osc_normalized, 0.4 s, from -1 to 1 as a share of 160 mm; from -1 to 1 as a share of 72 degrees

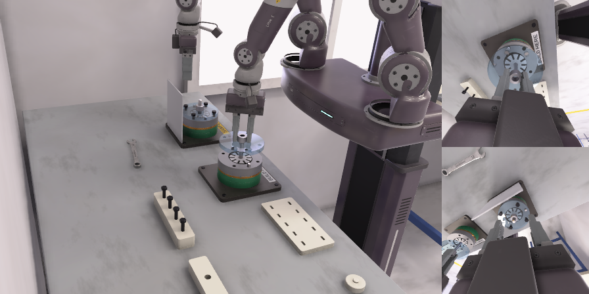R 348 -379 1053, 0 0 -100, -33 -94 0, 56. L 314 -53 986, 1 1 -100, -86 50 0, 25. Base. Camera 829 889 1527, -38 -79 -47, -91 41 6

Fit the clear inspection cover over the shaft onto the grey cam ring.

[0.000, 0.000, 0.000, 0.000, 0.000, 0.000, -0.19, 0.003, 0.000, -0.058, 0.000, 0.000, 0.000, 0.67, 0.000, 0.000, 0.000]
